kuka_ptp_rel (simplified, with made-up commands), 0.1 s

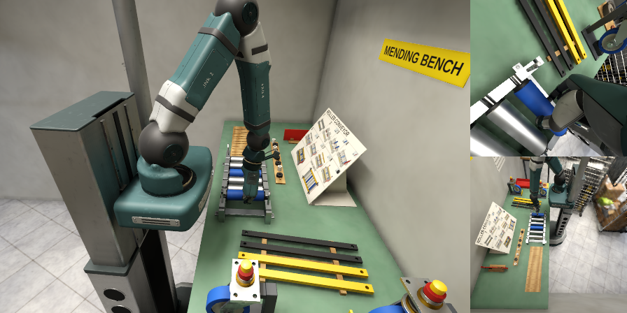R joints -41 31 139 22 122, 260 200 77, -23 47 -85, 3 -87 -49, 20, tips 15 23 124, 15 71 125, 6 45 63. Torso joints 750. Base. Camera 261 -483 654, -6 85 -52, 100 8 2

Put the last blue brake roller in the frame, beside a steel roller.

PTP_REL {A1 0.10, A2 0.76, A3 -0.16, A4 -0.60, A5 -0.10}
GRIP(5.5)
